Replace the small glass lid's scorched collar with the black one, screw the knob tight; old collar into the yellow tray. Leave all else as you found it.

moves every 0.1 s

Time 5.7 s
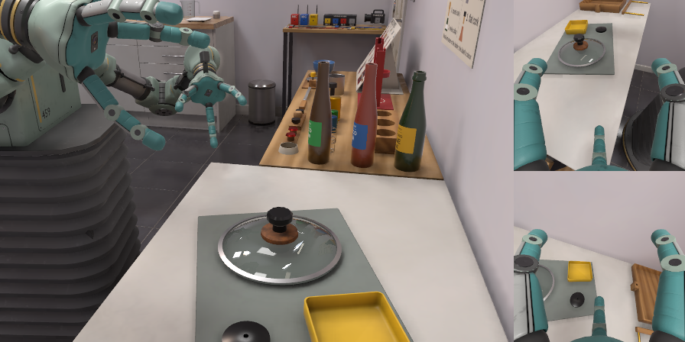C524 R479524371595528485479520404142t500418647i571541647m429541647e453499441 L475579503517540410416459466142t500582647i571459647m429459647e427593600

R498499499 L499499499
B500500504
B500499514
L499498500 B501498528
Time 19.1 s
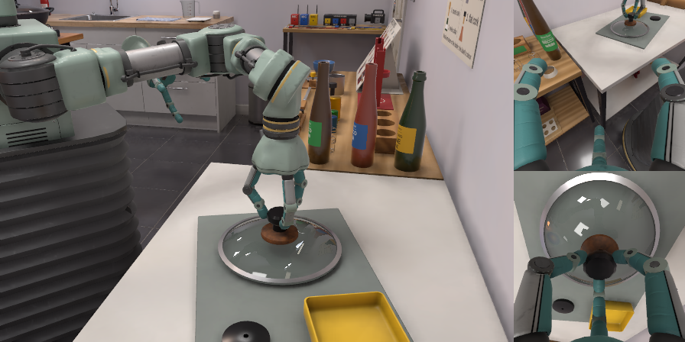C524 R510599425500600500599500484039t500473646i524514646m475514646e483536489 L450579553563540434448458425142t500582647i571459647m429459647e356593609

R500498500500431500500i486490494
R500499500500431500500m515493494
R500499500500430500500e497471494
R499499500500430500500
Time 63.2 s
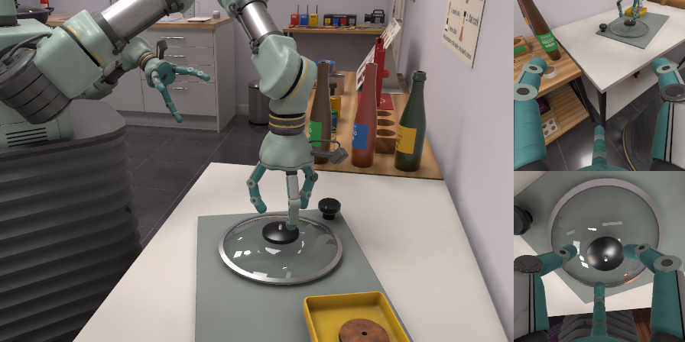C524 R514597428500600500423500436074t500455647i539523647m461523647e477497471 L450579553563540434448459425142t500582647i571459647m429459647e356593609

R534493537500494500500i510506500m490506500
R539506542500493500500i507504500
R541509543501493500500
R538510541501494500500
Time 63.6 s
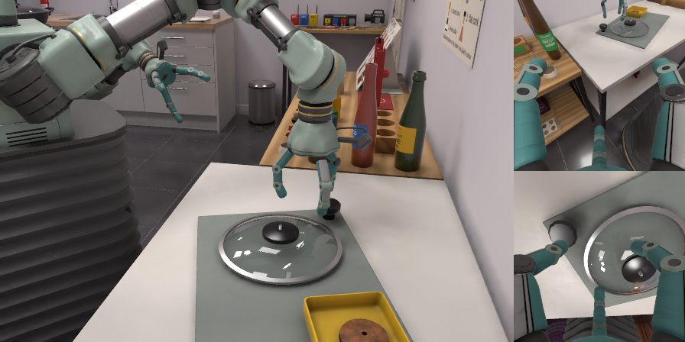C524 R526598441500600499428499431094t500445647i547528647m453527647e478503478 L450579553563540434448458425142t500582647i571459647m429459647e356593609

R534510537501495499500
R525511528500496499500
R517511518500496499500
R508508508
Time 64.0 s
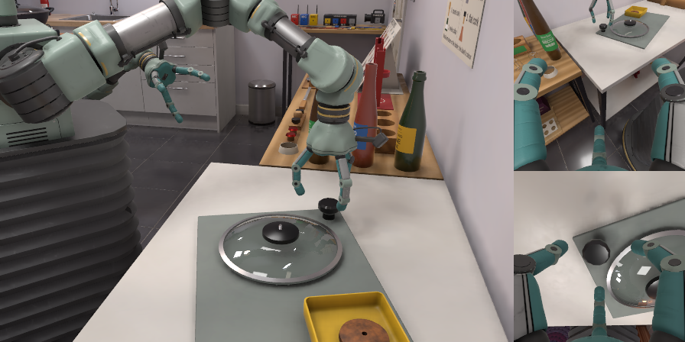C524 R536603453500600499432500426094t500445647i548528647m453528647e480511482 L450579553563540434448458425142t500582647i571459647m429459647e356593609

hold
hold
R499499499
hold
Rt500505500i497498500m503498500
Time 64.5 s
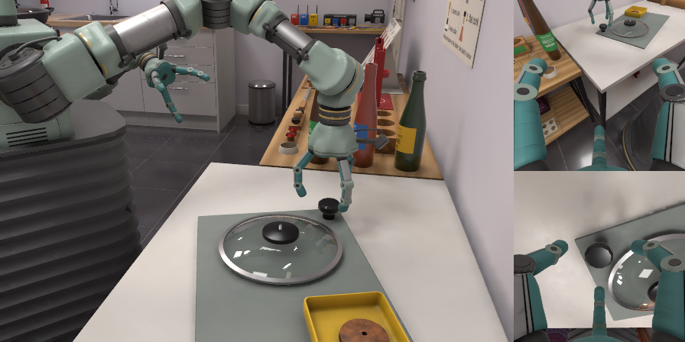C524 R537603453500600500433500426094t500445647i548528647m453528647e480512482 L450579553563540434448459425142t500582647i571459647m429459647e356593609

R499503500t500512500i490494500m510494500
R499507500t500512500i490494500
R499512500501500501500t500512500i490494500m510494500
R499514500t500512500i490494500m510494500
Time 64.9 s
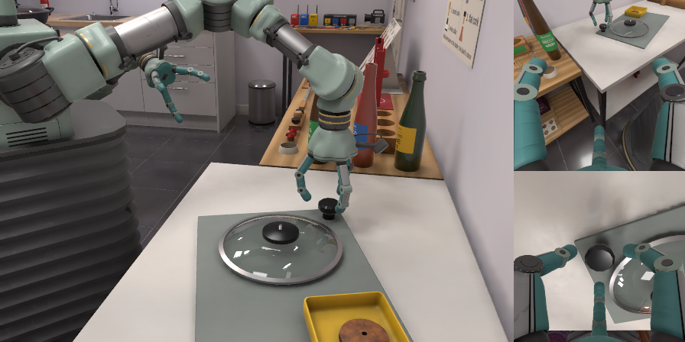C524 R537606454500600500432500426068t500460647i537521647m463521647e481514482 L450579553563540434448458425142t500582647i571459647m429459647e356593609

R500512499t500512500i490494500m511494500
R499509499t500512500i489494500m511494500
R499504499t500505500i491495500m505497500
Rt500504500i495497500m505497500
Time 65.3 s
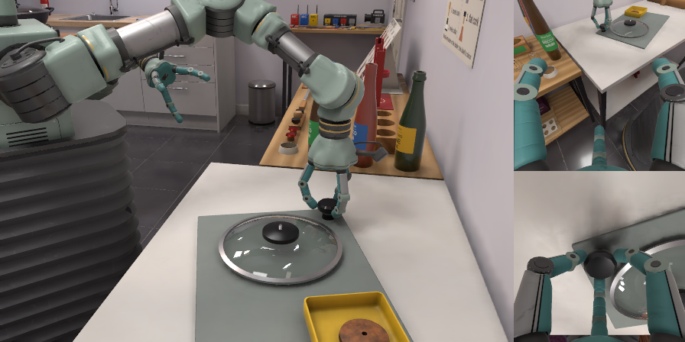C524 R537610453499600501433500426043t500471647i526515647m474515647e482516481 L450579553563540434448458425142t500582647i571459647m429459647e356593609

Rt500503499i497498499m504498499
Rt500508497i492495496m510494496
Rt500512495i486491493m515491493
Rt500513495i484491493m516491493
hold
R500497499
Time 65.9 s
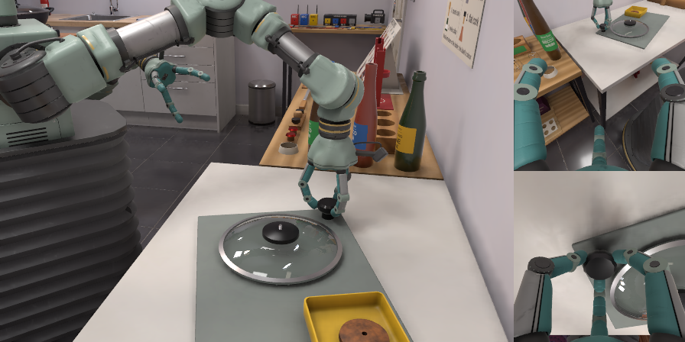C524 R537610454499600501433500426039t500473646i524514646m476514646e482516481 L450579553563540434448458425142t500582647i571459647m429459647e356593609

R499489499
R499478499
R494465495500498499500
R488458488499496500500
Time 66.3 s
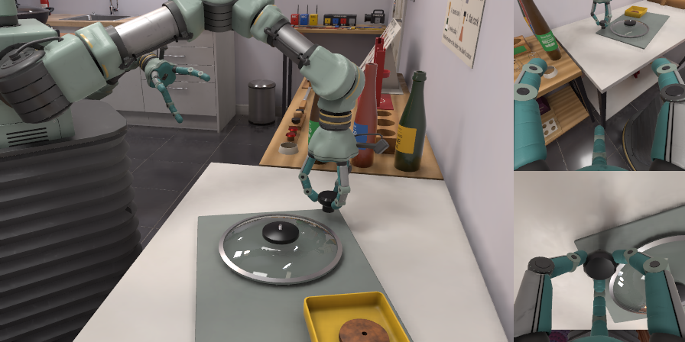C524 R537604453500600501433500426039t500473646i524514646m476514646e481512481 L450579553563540434448458425142t500582647i571459647m429459647e356593609

R477463476500495500500
R468475465500495500500
R461488457500496500500
R459494455500496500500
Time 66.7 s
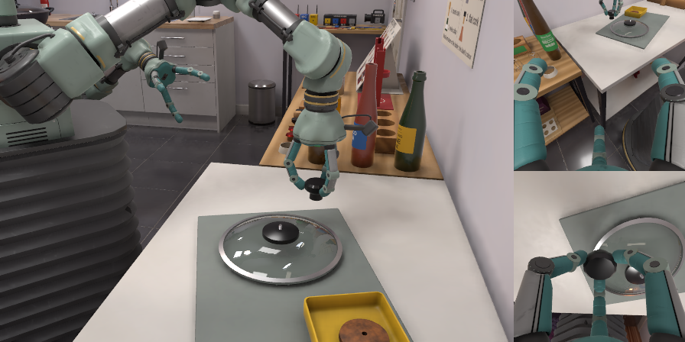C524 R527594443500600500437501422039t500473646i524514646m476514646e476500477 L450579553563540434448459425142t500582647i571459647m429459647e356593609

R459497455500495500500
R460498458500495500500
R468502466499496501500
R477505476
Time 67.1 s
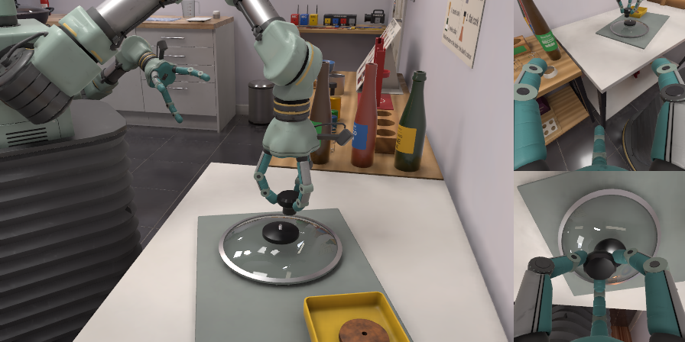C524 R514593428501600500442501419039t500473646i524514646m476514646e475492469 L450579553563540434448459425142t500582647i571459647m429459647e356593609

R488505488
R494502495500499500500
hold
R499499499
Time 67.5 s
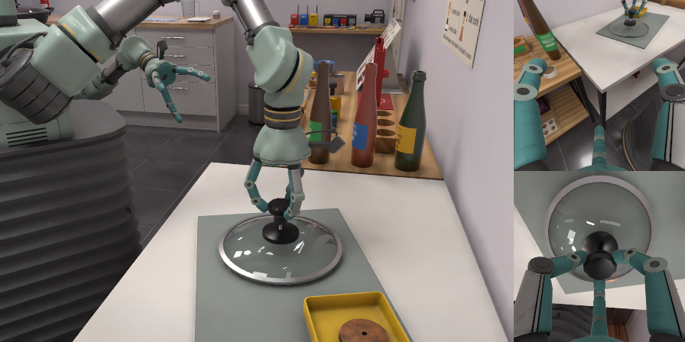C524 R511595426500600500443500418039t500473646i524514646m476514646e475491466 L450579553563540434448458425142t500582647i571459647m429459647e356593609

hold
hold
R500500499
R500502500
R499504500
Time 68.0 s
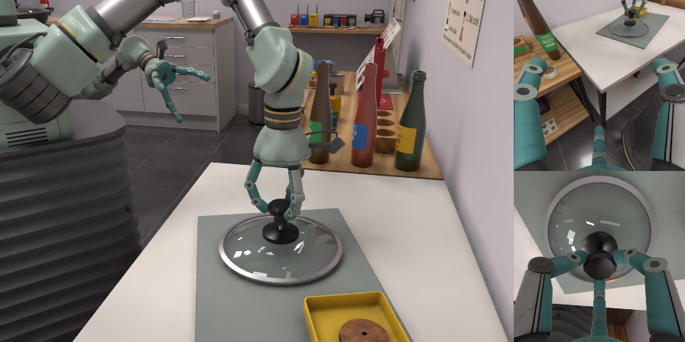C524 R511595425500600500443500418039t500473646i524514646m476514646e475491466 L450579553563540434448459425142t500582647i571459647m429459647e356593609

R499505500
R499506499
R499507499
hold
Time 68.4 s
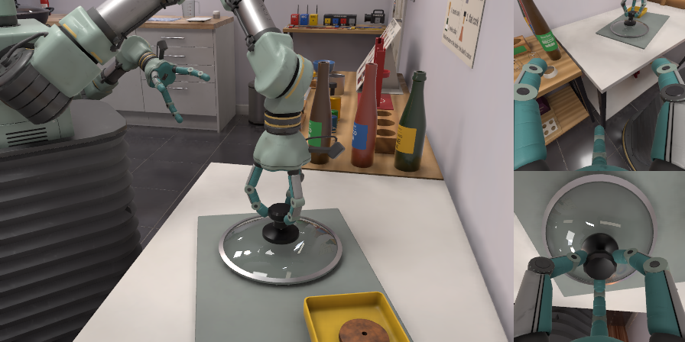C524 R511598425500600500443500418039t500473646i524514646m476514646e477493466 L450579553563540434448459425142t500582647i571459647m429459647e356593609

hold
Ri486490494
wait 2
R499500499500502500500
R499500499500505500500
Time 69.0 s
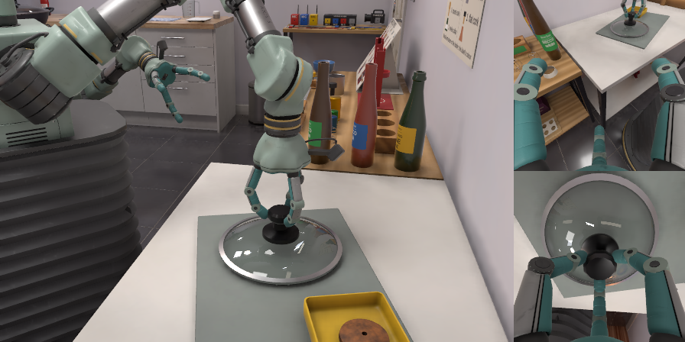C524 R511598425500600500442500418039t500474646i524514646m476514646e477493466 L450579553563540434448459425142t500582647i571459647m429459647e356593609

R499500499500511500500
R499500499500520500500
R499500499500537500500
R499500499500554500500
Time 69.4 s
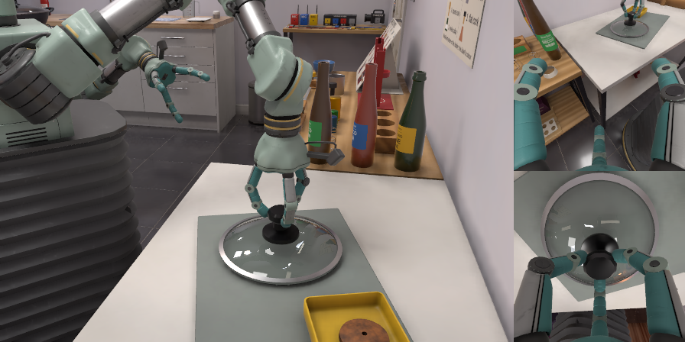C524 R511598425500600500421500439039t500473646i525513646m477514646e477495469 L450579553563540434448459425142t500582647i571459647m429459647e356593609

R499500500500565500500i485492494m514490494
R499500500500568500500
R499500500500569500500
R499500500500569500500
